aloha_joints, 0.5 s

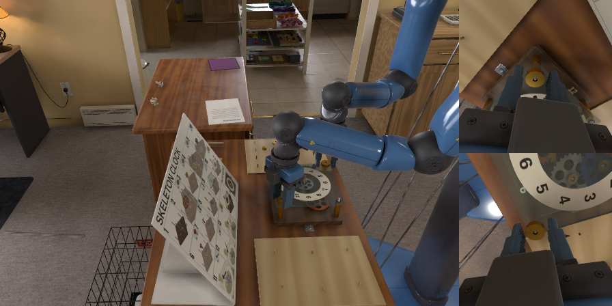R joints -35 -4 111 0 -107 -46, 350 -29 93, 0 0 -100, 99 -17 0, 35. L joints -12 13 91 0 -104 46, 506 128 93, 0 0 -100, 56 -83 0, 35. Torso joints 759. Base. Camera 644 834 752, 0 -81 -58, -100 2 -2
[-0.207, 0.225, 1.586, -0.005, -1.810, 0.800, 0.37, -0.607, -0.062, 1.930, -0.001, -1.874, -0.795, 0.37, 0.759, 0.000, 0.000, 0.000]

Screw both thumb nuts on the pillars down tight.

[-0.203, 0.225, 1.585, 0.002, -1.808, 1.812, 0.00, -0.609, -0.063, 1.932, -0.005, -1.871, -1.812, 0.00, 0.759, 0.000, 0.000, 0.000]
